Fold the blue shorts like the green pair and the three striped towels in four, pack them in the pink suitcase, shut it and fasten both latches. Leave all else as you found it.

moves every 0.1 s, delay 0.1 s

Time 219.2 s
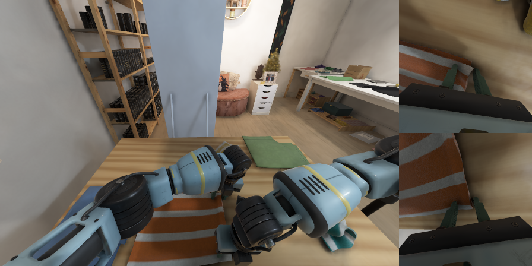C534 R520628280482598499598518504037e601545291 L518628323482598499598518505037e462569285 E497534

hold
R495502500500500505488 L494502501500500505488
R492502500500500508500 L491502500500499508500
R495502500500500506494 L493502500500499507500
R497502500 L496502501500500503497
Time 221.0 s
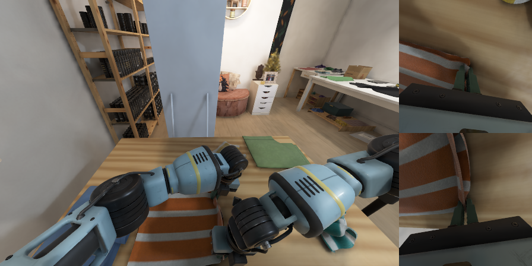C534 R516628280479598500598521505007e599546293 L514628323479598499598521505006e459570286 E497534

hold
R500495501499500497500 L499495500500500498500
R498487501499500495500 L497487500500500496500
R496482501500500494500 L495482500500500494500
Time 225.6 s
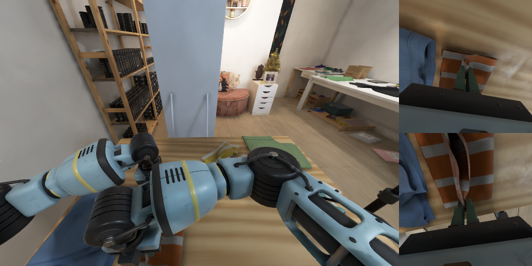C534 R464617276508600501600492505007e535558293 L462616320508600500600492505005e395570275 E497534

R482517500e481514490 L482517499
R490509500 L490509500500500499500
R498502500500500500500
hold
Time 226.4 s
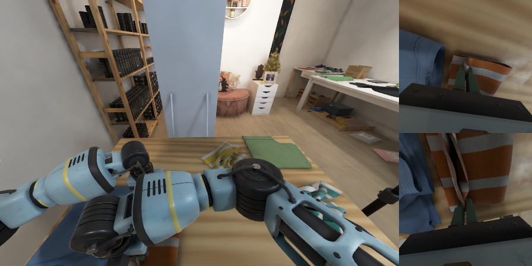C534 R459622276509600500599491505007e530561290 L456622320509600500600491505005e392571272 E497534

R498502500500500502520 L498502500500500502522
R496504500500500504500 L495504500500500504500
R492504499500500506500 L492504500500500506500
R489502499500500508500 L490501500500500508500
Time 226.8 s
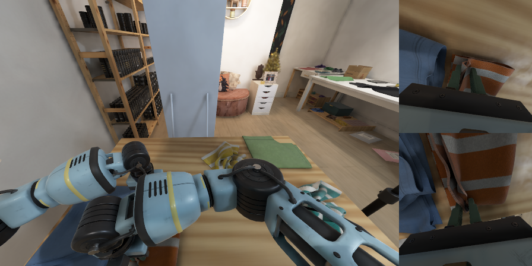C534 R458622276506600501600494505023e531562290 L455622320506600500600494505027e392571272 E497534

R488500499499500509500 L488501499500500509500
R488500500499500509500 L487501499500500508500
R488501500500500509500 L487500500500500508500
R488499499500500508500 L488498500500499509500
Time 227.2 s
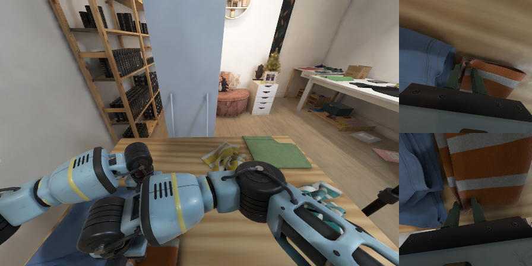C534 R453623275494600500600506504027e532564291 L450623319494600500600506505027e393570273 E497534

R494487499500500506500 L495488500499500507500
R501475500500500505500 L502476500499500504500
R505469501500500504500 L505469500500500503500e504476510
R506469501500500503500 L505469500500500503500e504466511
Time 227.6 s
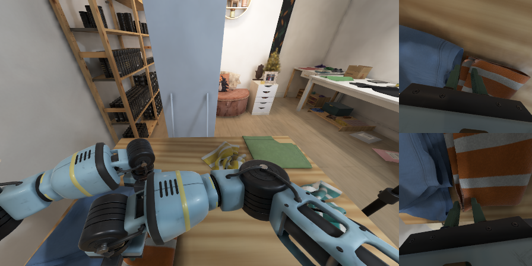C534 R451616275483599500599517505027e536562293 L448616319484599499599516505027e395564276 E497534

R505469501500500503500 L504468501500500504500e506463511
R504471500 L505471500500500503500e505465508
R503482500500500501500 L503482500e504477505
hold
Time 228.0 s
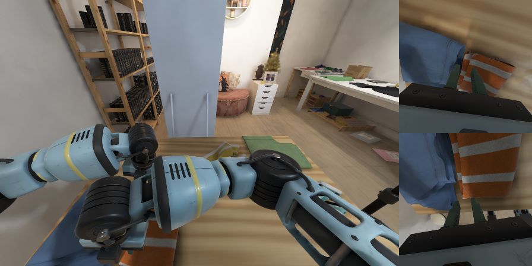C534 R452605275480598500598520505027e539557294 L450605319480598499598520505027e396552280 E497534

R500500500 L500500500
hold
hold
hold
B500499500
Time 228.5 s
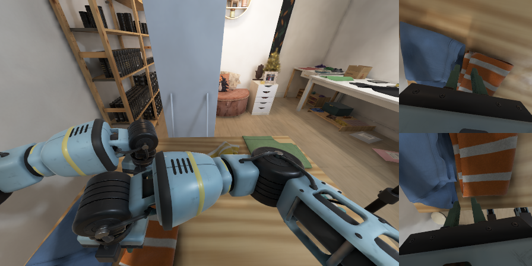C534 R453603275480598500598520505027e539557295 L450603319480598499598520505027e396550280 E497534

B500494500
B500488500
B500481499
L502500500500500501500 B499476499
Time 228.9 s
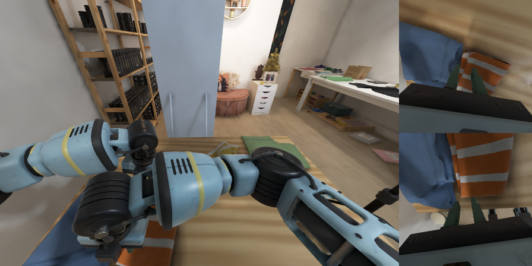C534 R453603275480598500598520505027e540557295 L450603319480598499598520505027e397550280 E497534

L501500500 B499471499
B500468499
B500465499
B499465499
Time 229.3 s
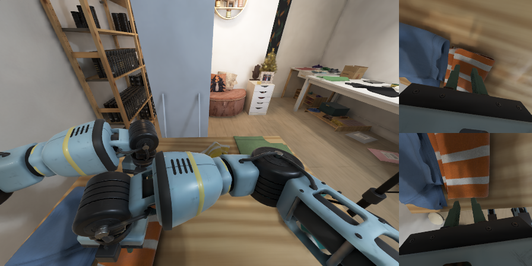C534 R453603275480598500598520505027e537557295 L450603319479598499598521505027e395550280 E497534

B499465498
B499467498
B500469499
B500473499
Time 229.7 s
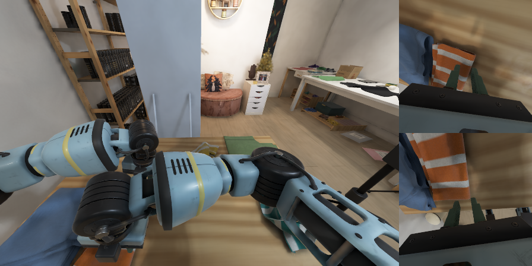C534 R453603275480598500598520505027e539557295 L450603319479598499598521505027e396550280 E497534

B500478499
B500483500
B500489500
hold
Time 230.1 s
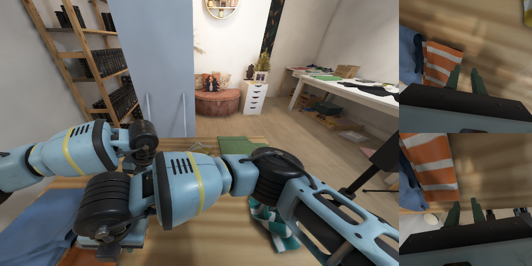C534 R453603275480598500598520505027e539557295 L450603319479598499598521505027e396550280 E497534

hold
hold
hold
R501500500
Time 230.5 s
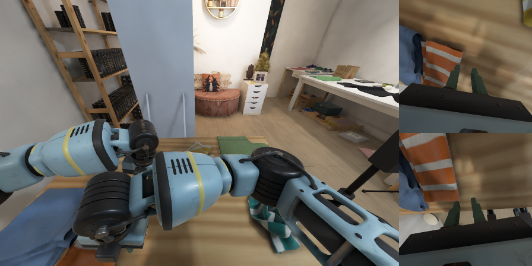C534 R453603275480598500598520505027e540557295 L450603319479598499598521505027e397550280 E497534

hold
hold
hold
R517496509500506500519 L497496497502503498513
R534492518500512500500 L493492495504507496500
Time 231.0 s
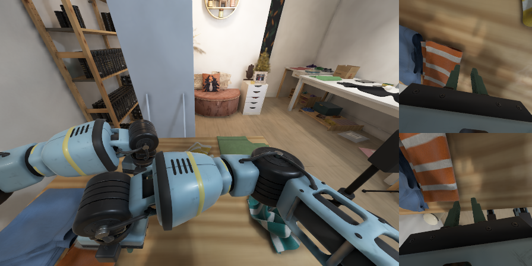C534 R453603275480598500598520504027e542556295 L450603319479598499598521505027e395549279 E497534

R542490522500515500500 L492489494505508495500
R542491521500516499500 L492489493505508494500
R542492522501516498500 L492490493505508494500
R541493522501516498500 L491491493505508495500
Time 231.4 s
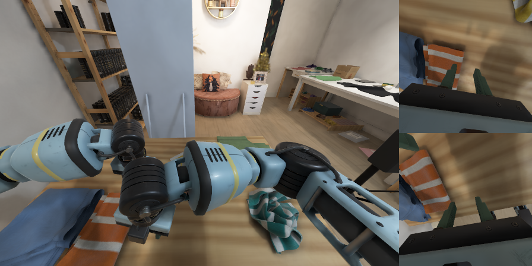C534 R471599285481598505596520482046e559555299 L447598316487599509599513494040e386548273 E497534

R541494522500516499500 L492490494505508495500
R541494521500516499500 L492490494505508495500
R541495521500516498500 L492490493505508495500
R541496521500516498500 L492490493505508494500
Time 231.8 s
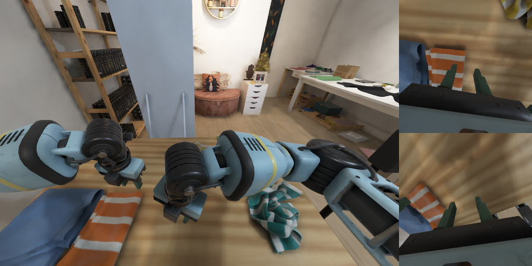C534 R486597293483598509591519462046e572554299 L444595314495598517599508485040e380547267 E497534

R542498521500516498500e537495493 L492490493504508494500
R541499521500516499500e537496491 L492490493504507495500
R541500521500516499500e535497490 L492490493505507495500
R542501521499516498500 L492489493505508495500
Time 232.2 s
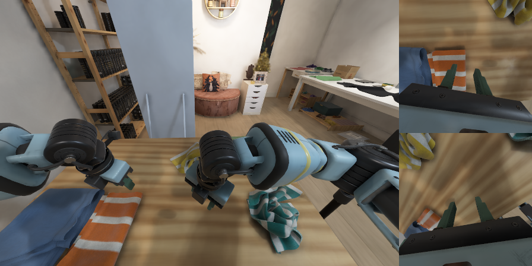C534 R504595303488598513579517442046e588553296 L440590311505597524596501474040e372547258 E497534

R541502521499516498500 L492489493505508495500
R541503521500516499500 L493489493505508494500
R542505521500517499500 L493490492505508494500
R541505520500516499500 L492489492505508495500
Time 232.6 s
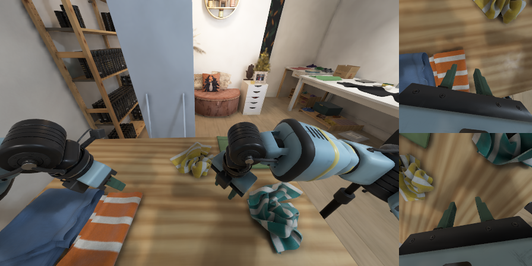C534 R522596312493599514563516424046e602552291 L437585307516594531593496462040e366546248 E497534

R542505521499516499500 L492490493505508495500
R542506521499516499500e522497485 L492490493504508495500
R541507520499516499500 L492490493504508495500
R539506519500515499500 L493490493505507495500
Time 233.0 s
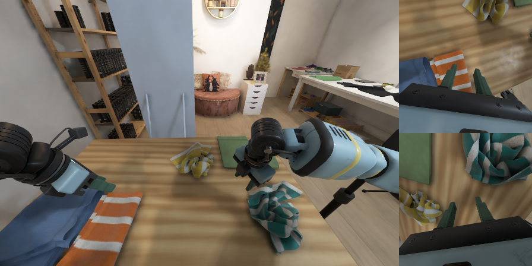C534 R540598321497599514543514411046e613553284 L434581304527590535587493451040e361546237 E497534

R524504512500509499500 L496493495503504497500
R508501504500503499500 L498497498501502499500
hold
L500501501
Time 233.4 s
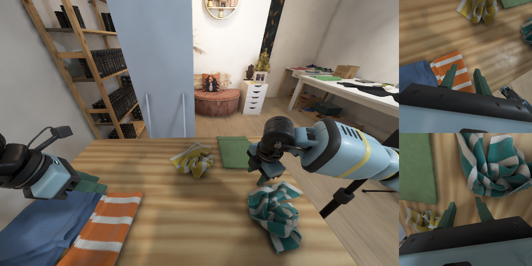C534 R551600327501599514530513406046e618553281 L432578302533587537583492445040e359545230 E497534

hold
R500500500
hold
L501501500
hold
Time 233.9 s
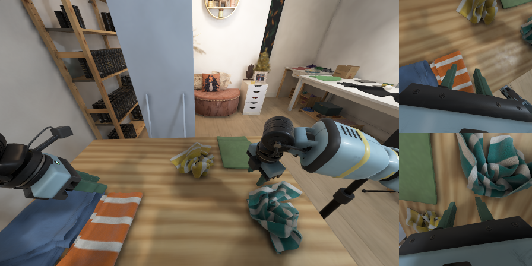C534 R551600327501599514531513406046e618553281 L432578302533587537583492445040e359545231 E497534

hold
hold
R502512501497505501500
R504523502494510501500
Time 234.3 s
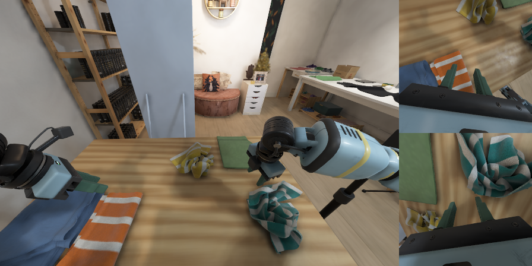C534 R551600327501599514530513405046e618553281 L432578302533587537583492445040e359546231 E497534

R505528502493512501500 L500500500
R505528501493512501500
R505528501493512500500
R505527502493511500500
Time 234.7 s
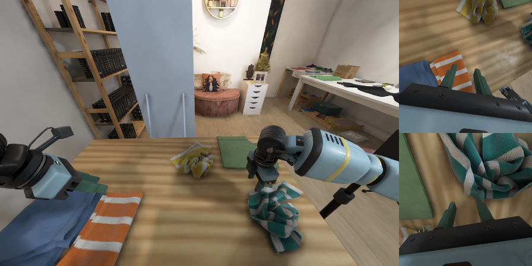C534 R553614328501600501510501401046e616559281 L432578302533587537583492445040e359545231 E497534

R504527502494511501500
R504527501494511501500
R502523500496507500500
R501517500
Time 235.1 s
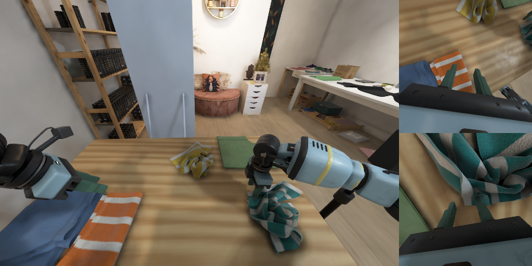C534 R554625328500600493496493400046e613564281 L432578302533587537583492445040e359545231 E497534

R500509501
hold
R500502500
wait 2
R500502497499500501484e502497500
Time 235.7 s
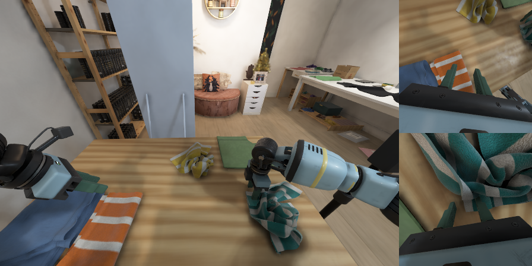C534 R554627328500600493496493400046e613565282 L432578302533587537583492445040e359546231 E497534

R500502494497500501500
hold
R500502499
R500502499
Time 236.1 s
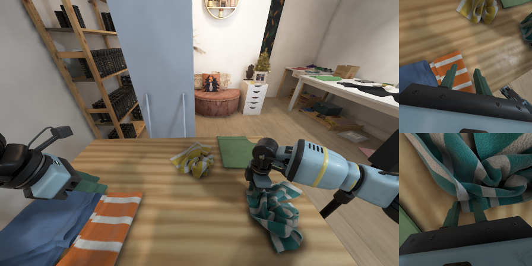C534 R554627327499599490496490401030e613564282 L432578302533587537583492445040e359545231 E497534

hold
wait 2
R500502496497500500490
R500502494493500500500
R500502496
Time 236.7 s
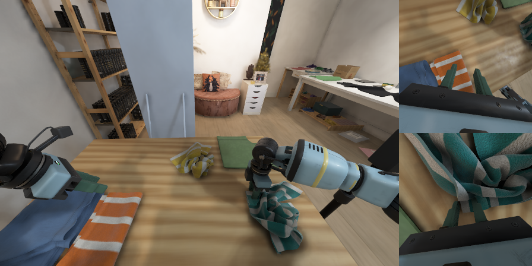C534 R554627326499599488496488401024e613564282 L432578302533587537583492445040e359545231 E497534

R500502498498500500497
hold
hold
hold
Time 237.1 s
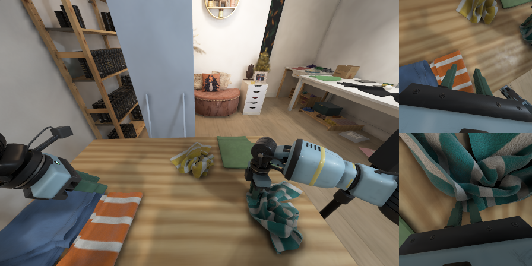C534 R554627325499599483495483402017e612564282 L432578302533587537583492445040e359545231 E497534

hold
R500502497503499500492
R500502495506499500492
R500502496505500500495
hold
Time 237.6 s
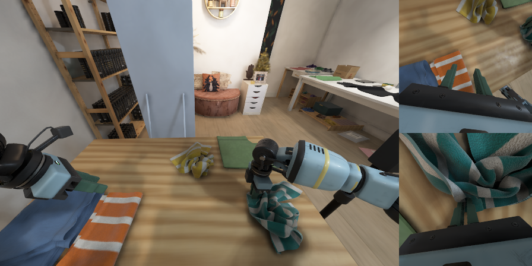C534 R554627324500599488496488401003e614564281 L432578302533587537583492445040e359545231 E497534

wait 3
R500502499500500500490
R500501499501499500500
R499493498502496500500
R498484498503493500500
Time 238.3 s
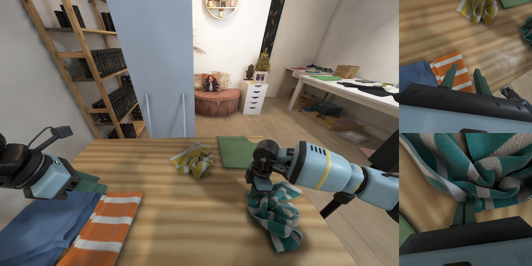C534 R554626324500599490496490401003e615564280 L432578302533587537583492445040e359545231 E497534

R497479499504491500500
R497478499503491500500
R497477499503491501500
R497478499504491501500
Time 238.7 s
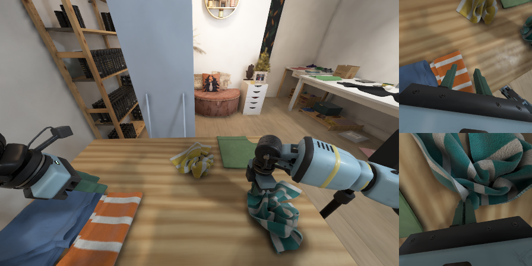C534 R553618323500600494509494401003e616560280 L432578302533587537583492445040e359545231 E497534

R497478499504491500500
R497480498503491500500
R498487499502494500500
hold
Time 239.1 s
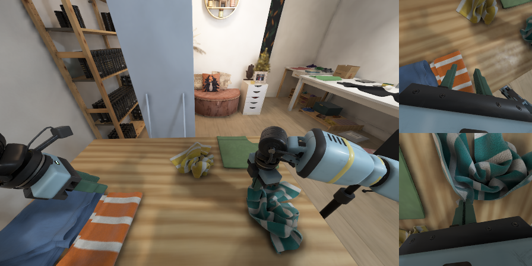C534 R552609322500600499520499402003e617557280 L432578302533587537583492445040e359545231 E497534

hold
hold
hold
R498483499502494500500 L501498501501501498500
R495466499504487501500 L502496502502503497500
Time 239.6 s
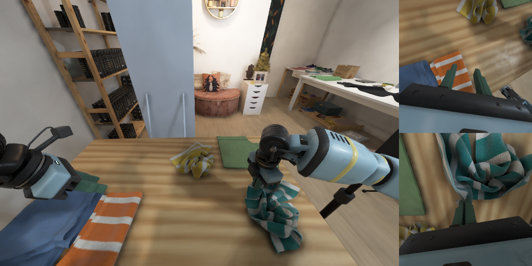C534 R552608322500600500522500402003e617557280 L432578302533587537583492445040e359545231 E497534

R493460499505484501500e500481502 L502496502503503497500
R493464499505484500500e498481503 L502496502503503497500
R492467499505485500500 L503496502503504497500
R491469499505485500500 L503496502503504497500
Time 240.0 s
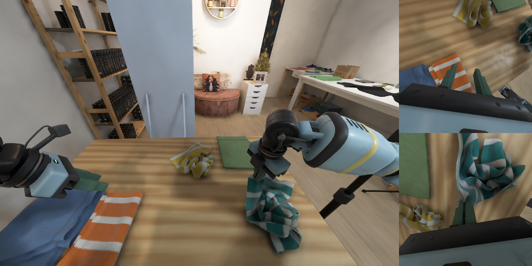C534 R549592322499600508544507411003e617549281 L433576303539583539580490440040e358546229 E497534

R490470499505485499500 L502496502503503497500
R489470499505485499500 L502496502503503497500
R489471499505485499500 L502496502502503497500
R489471499505485499500 L503496502502504496500
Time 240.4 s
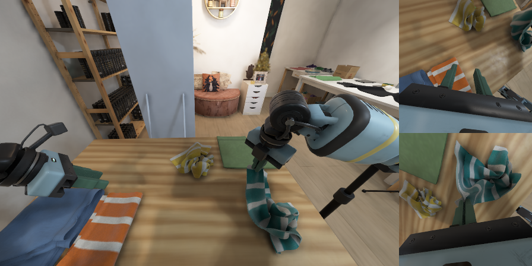C534 R544579321497599515563513423003e615543283 L434575304545580540576490436040e358546227 E497534

R489472499505485498500 L503496502503504496500
R488472499505484498500 L503495502503503497500
R488473499505485498500 L502495502503503497500
R488473499505485498500e493477502 L503496502503504497500
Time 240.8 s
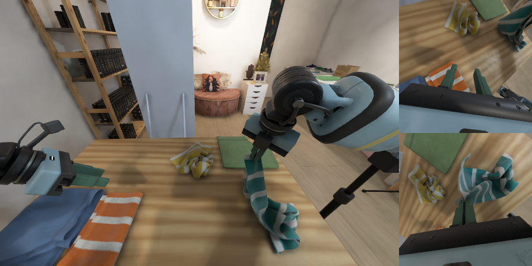C534 R540567321495598521579517441003e611538285 L435573305551576541572489432040e358546226 E497534

R488473500506485497500e494472500 L502496502503504497500e500500498
R487473499506485497500e492477501 L502495502503503497500e498499496
R486474499506485497500e489483503 L502496502503503497500
R487474499506485497500e488484503 L503496502503503496500
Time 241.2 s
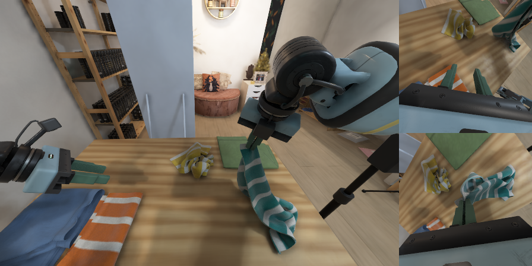C534 R534555320494596528590517461003e608528286 L436571306556571542568489428040e357546225 E497534

R487474500506486496500e489480501 L503496502503503496500
R486475500505486496500e491476498 L503496501503504497500
R485474499506485496500 L502496501502504497500
R486474499506486496500 L502495502502503497500
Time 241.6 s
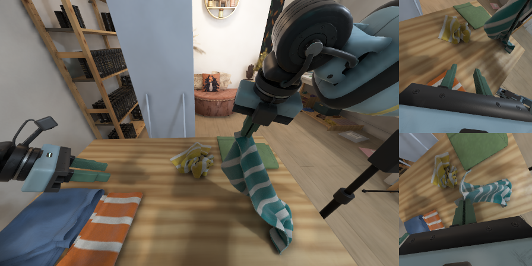C534 R528544320492594534597514482003e603519286 L438569307562567542563489423040e357546224 E497534

R486475499506486495500 L502495502503503497500
R486475500506486495500 L503495502503504497500
R485475499506486495500 L503496502503504497500
R485476499506486495500 L503496501503503497500
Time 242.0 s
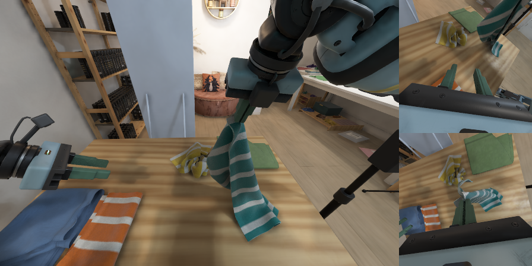C534 R523534319491591540600509502003e599514286 L438567307566563541560489420040e357546224 E497534

R485475499507486494500 L502496501503503497500
R485476500507487494500 L502496502503503496500
R484476499506487494500 L502496502503503496500
R484476500506486494500 L502495501503504497500
